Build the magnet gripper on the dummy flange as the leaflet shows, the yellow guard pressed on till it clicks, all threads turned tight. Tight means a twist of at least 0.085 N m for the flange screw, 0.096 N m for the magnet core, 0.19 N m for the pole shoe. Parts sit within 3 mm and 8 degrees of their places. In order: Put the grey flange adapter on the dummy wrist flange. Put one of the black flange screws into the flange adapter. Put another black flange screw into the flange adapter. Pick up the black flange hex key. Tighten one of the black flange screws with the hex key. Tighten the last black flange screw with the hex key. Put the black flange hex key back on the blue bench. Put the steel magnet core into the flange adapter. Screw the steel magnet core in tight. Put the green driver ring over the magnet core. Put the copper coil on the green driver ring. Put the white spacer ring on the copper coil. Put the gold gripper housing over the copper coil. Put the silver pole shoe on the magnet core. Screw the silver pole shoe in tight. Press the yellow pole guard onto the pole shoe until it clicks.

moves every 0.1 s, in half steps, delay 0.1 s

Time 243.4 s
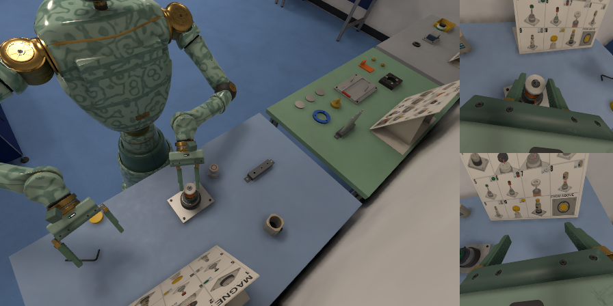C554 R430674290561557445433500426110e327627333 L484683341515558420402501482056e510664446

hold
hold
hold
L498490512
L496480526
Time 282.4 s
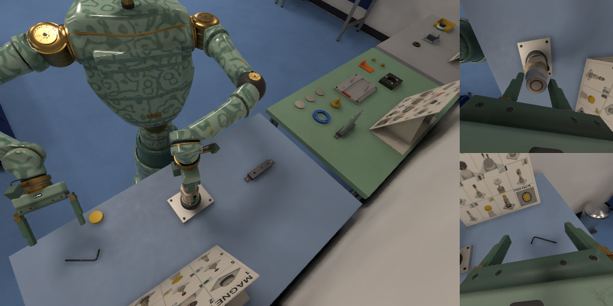C554 R399674298540557429413500451110e316627371 L485673342499600502552502415050e527616399

L500498500500390500500
L500500500500392500500
L499500502500390500500
L499498502500390500500
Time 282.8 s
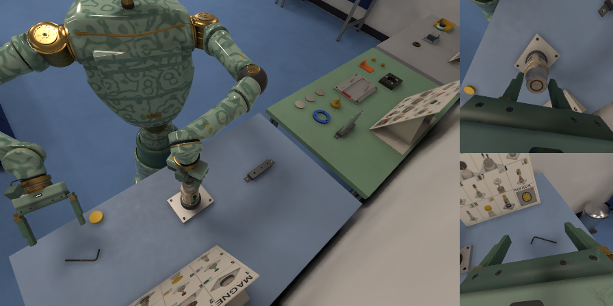C554 R399674298540557429413500451110e316627371 L485673342499600502598501482050e526610399

L499498502500390500500
L501498503500390500500
L499498502500392500500
L500500500500390500500
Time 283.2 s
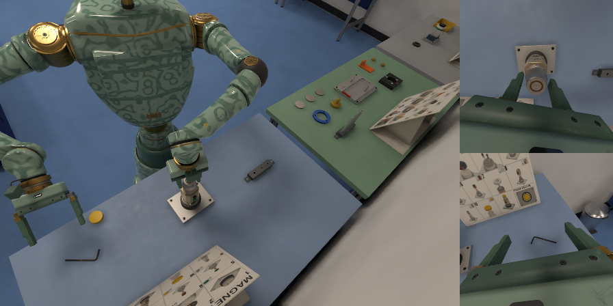C554 R399674298540557429413500451110e316627371 L485673342499600502579500561050e525603399

L500500500500390500500
L501498503500390500500
L501498503500398500500
L499498502500438500500
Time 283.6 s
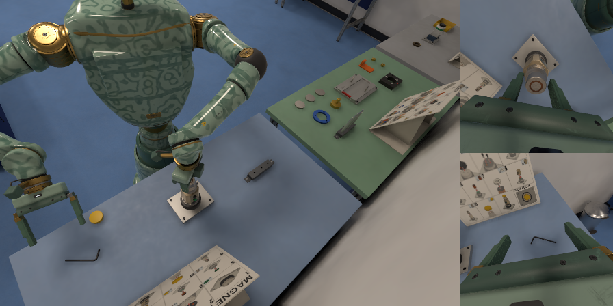C554 R399674298540557429413500451110e316627371 L485673343499600502509498600050e522597399

L500498500500480500500
hold
hold
L501500503500500500460
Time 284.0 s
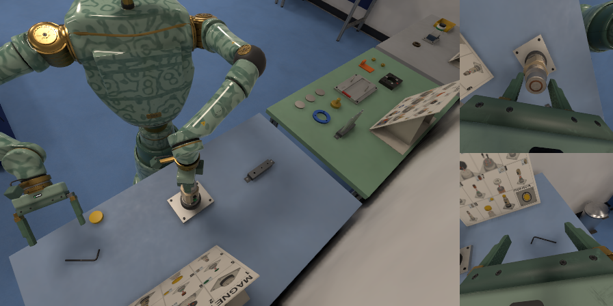C554 R399674298540557429413500451110e316627371 L485673342498600502499498600050e522596399

L499500502500500500460
L500498500498500499461
hold
L501500503500508500500
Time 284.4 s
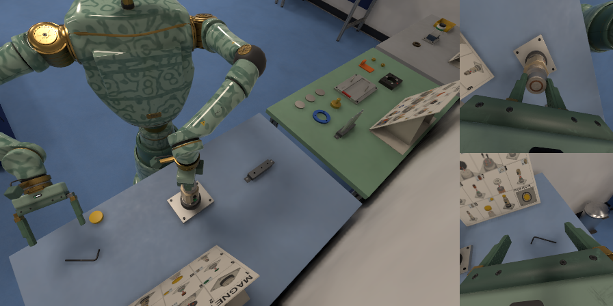C554 R399674297540557429413500451110e316627371 L485673342499600501499499600036e522596399

L499500502500548500500
L499500502500588500500
L499500502502606501500
L499498502500610500500
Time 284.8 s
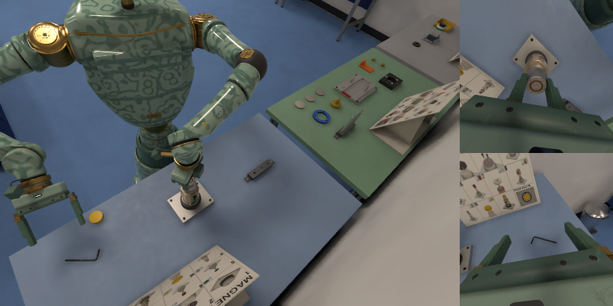C554 R399674298540557429413500451110e316627371 L485673342499600502552499585036e524601399

L499498502500610500500
L499498502502610501500
L499498502502610501500
L499498502502610501500
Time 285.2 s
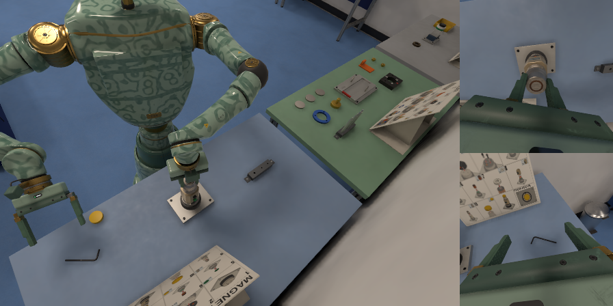C554 R399674297540557429413500451110e316627371 L485673342499600501598500517036e526608399

L499498502502610501500
L499498502499610502500
L499498502499610502500
L497498501502610501500
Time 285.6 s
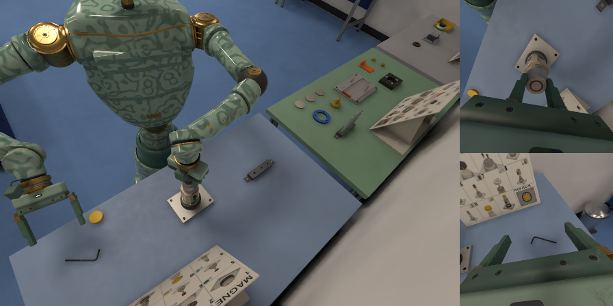C554 R399674297540557429413500451110e316627371 L485673342499600501578501438036e527615399

L497498501502610501500
L499498502499610502500
L499498502501608503500
L499498502501608503500
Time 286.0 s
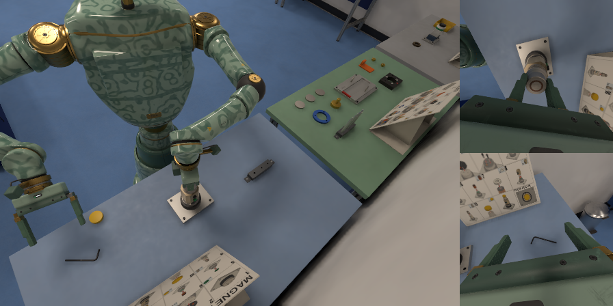C554 R399674297540557429413500451110e316627371 L485673342499600502506502400036e527621399

L499498502499610502500
L499498502500610500500
L499498502500610500500
L499498502499610502500
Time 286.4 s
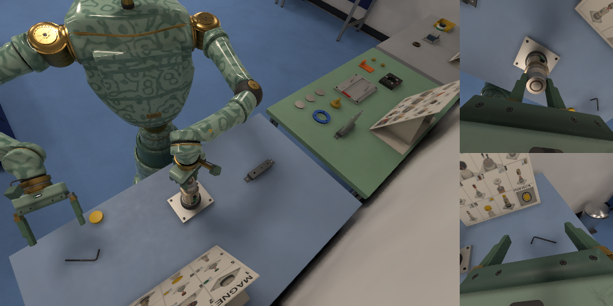C554 R399674297540557429413500451110e316627371 L485674342499600501429501429036e526627400

L498498503502610501500
L498498503502610501500
L501498503499610502500
L501498503499610502500
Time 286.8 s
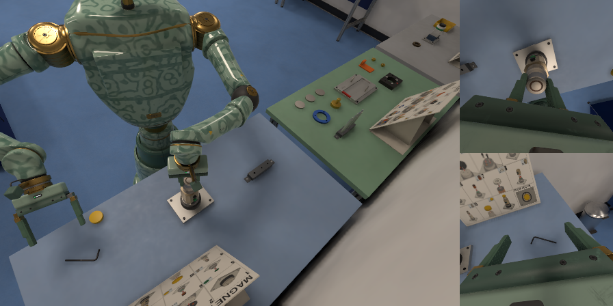C554 R399674297540557429413500451110e316627371 L485674342499600501400499505036e524632400

L501498503499610502500
L501498503499610502500e485532502
L501498503501610503500
L501498503501602503500
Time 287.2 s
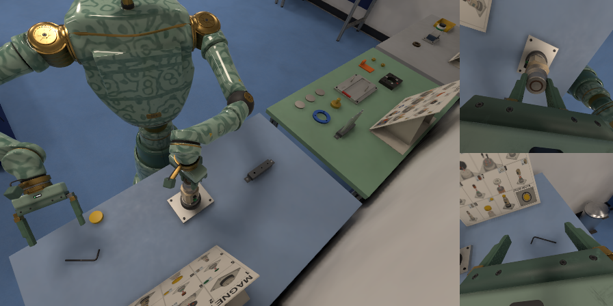C554 R399674297540557429413500451110e316626371 L484674342500600501438499578036e520639400

L501498503501564503500
hold
hold
hold
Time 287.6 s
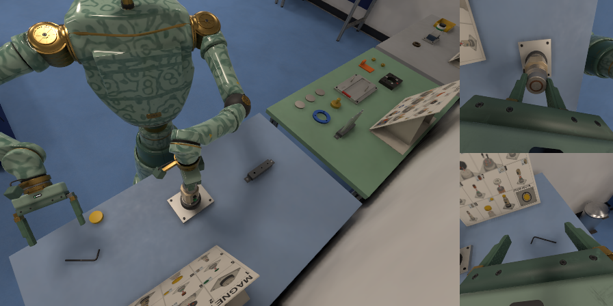C554 R399674297541557429413500451110e316626371 L484674342499600501462499593036e519640400

L502498504502500501514
hold
hold
hold
L498500499500474500500
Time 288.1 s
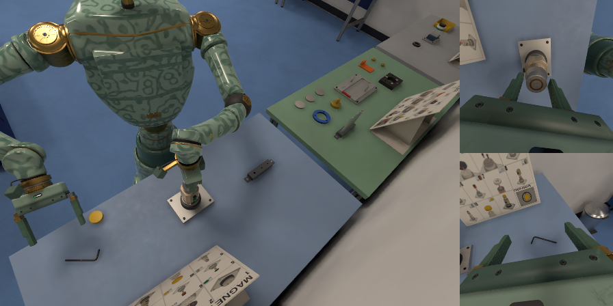C554 R399674298541557429413500451110e316626371 L485673343499600502462498593050e520640400

L500500500500430500500
L499498502500400500500e514480500
L499498502500390500500
L499498502500390500500
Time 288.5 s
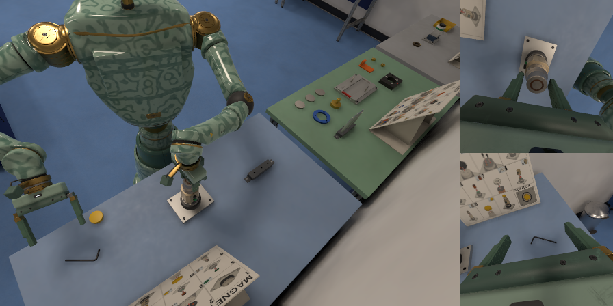C554 R399674298541557429413500451110e316627371 L485674343499600502419498558050e522636400

L500498500500390500500
L500498500500390500500
L499498502502392501500
L499498502502390501500
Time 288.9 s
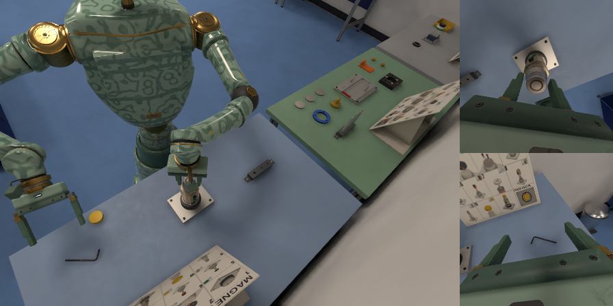C554 R399674298541557429413500451110e316627371 L485673342499600501402499478050e525629400

L500500500501390498500
L500500500501390498500
L499498502500390500500
L501498503500390500500e504478498
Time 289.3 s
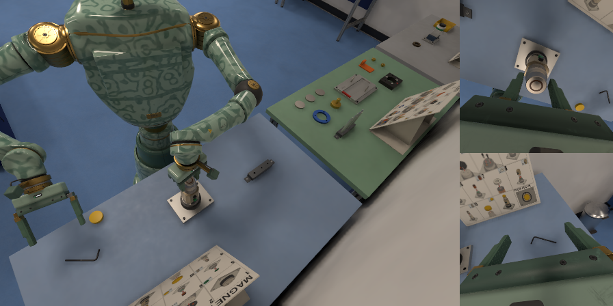C554 R399674298540557429413500451110e316627371 L485674342499600502451501413050e526623399

L501498503500390500500
L500498500500390500500
L500498500500390500500
L499498502500392500500
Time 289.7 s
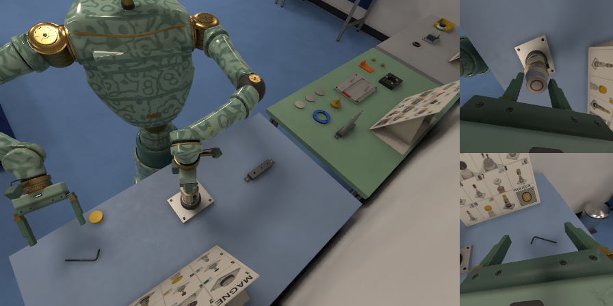C554 R399674298541557429413500451110e316627371 L485674342499600501533501406050e527617399

L499498502500392500500
L499500502500390500500
L499500502502390501500
L500498500502390501500
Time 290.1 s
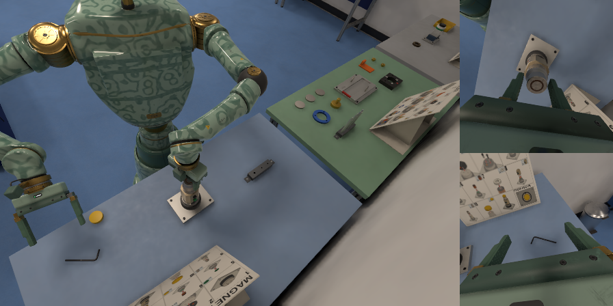C554 R399674298540557429413500451110e316627371 L484674343499600501592501462050e527611399

L502498501500390500500
L501498503500390500500
L499498502500390500500
L499498502500392500500
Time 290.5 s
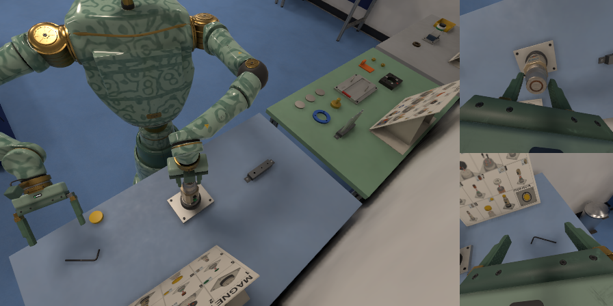C554 R399674298540557429413500451110e316627371 L485674343499600502590501544050e525604399

L499498502500390500500
L500500500500390500500
L500500500501390498500
L499498502501416498500
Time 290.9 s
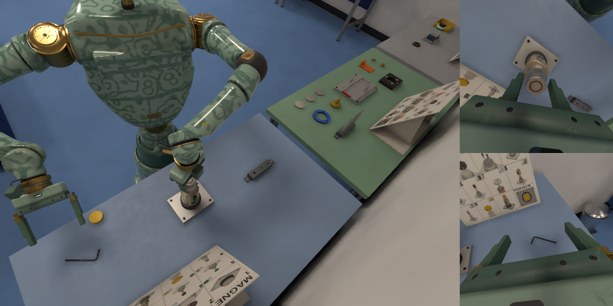C554 R399674298540557429413500451110e316627371 L485674342499600502528499596050e522598399

L499498502500460500500
hold
hold
L502498501
